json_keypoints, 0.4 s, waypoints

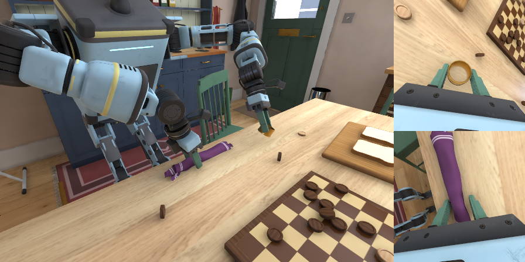R 517 -35 16, 4 34 -94, 99 -13 0, 45. L 611 240 59, 54 -17 -82, 20 -93 32, 50. Base. Camera 882 -373 388, -63 61 -48, 70 71 -1
{"right": {"points": [511.8, -76.3, 128.2, 485.0, -30.6, 15.8, 549.1, -39.3, 15.6]}, "left": {"points": [545.8, 260.1, 157.8, 617.9, 207.2, 70.5, 604.3, 272.0, 48.0]}, "base": [0.0, 0.0, 0.000]}

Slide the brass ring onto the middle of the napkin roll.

{"right": {"points": [511.1, -76.3, 126.3, 506.5, -33.4, 13.9, 526.6, -36.1, 13.9]}, "left": {"points": [554.4, 275.1, 164.2, 612.1, 215.6, 72.4, 580.2, 258.4, 44.3]}, "base": [0.1, -0.1, 0.000]}
